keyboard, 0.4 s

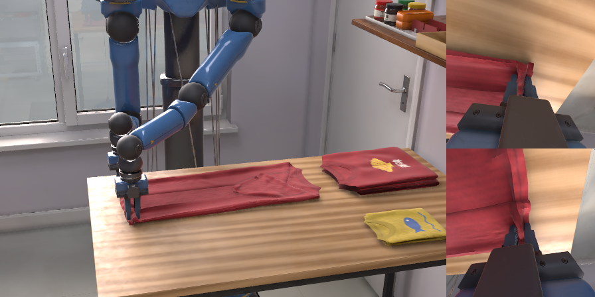R -324 926 1850, 1 100 -5, -96 0 -28, 19. L -270 926 1662, 0 100 -1, -96 -1 -28, 17. Base. Camera 944, 0 39 92, 100 -1 0

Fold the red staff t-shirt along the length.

R> d4 w2 x10 L> d5 w2 x10
